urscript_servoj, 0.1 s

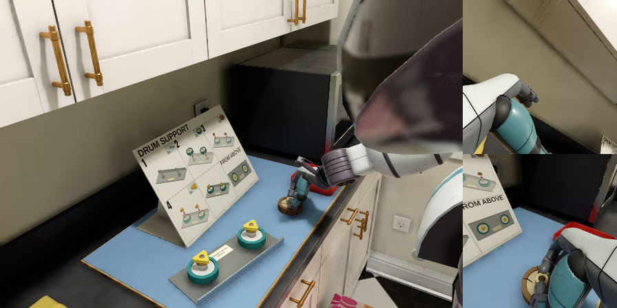R joints 71 101 -81 114 30 -41 127, 548 -677 949, 43 20 -88, 41 -91 0, 7, tips 24 37 133, 27 74 135, 9 54 86. L joints 35 51 -23 127 35 -22 92, 661 119 1156, 31 -93 -22, -94 -25 -25, 119, tips 21 13 152, 30 -130 154, 6 -130 154. Torso joints 509. Camera 147 220 1591, 51 -74 -44, -84 -55 -4
servoj([1.2315, 1.7570, -1.4222, 1.9826, 0.5159, -0.7087, 2.2176]) # right
rq_move(240) # right
set_thumb([0.024, 0.037, 0.133]) # right
set_index([0.027, 0.074, 0.135]) # right
set_middle([0.009, 0.054, 0.086]) # right
servoj([0.6085, 0.8898, -0.3970, 2.2099, 0.6134, -0.3895, 1.6029]) # left
rq_move(0) # left
set_thumb([0.021, 0.013, 0.152]) # left
set_index([0.030, -0.130, 0.154]) # left
set_middle([0.006, -0.130, 0.154]) # left
set_torso([0.509])

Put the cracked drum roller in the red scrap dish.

servoj([1.2627, 1.7824, -1.4093, 1.9924, 0.5854, -0.7182, 2.1468]) # right
rq_move(255) # right
set_thumb([0.025, 0.047, 0.130]) # right
set_index([0.029, 0.063, 0.130]) # right
set_middle([0.009, 0.054, 0.082]) # right
servoj([0.6015, 0.8897, -0.3985, 2.2071, 0.6121, -0.3848, 1.6018]) # left
set_torso([0.511])
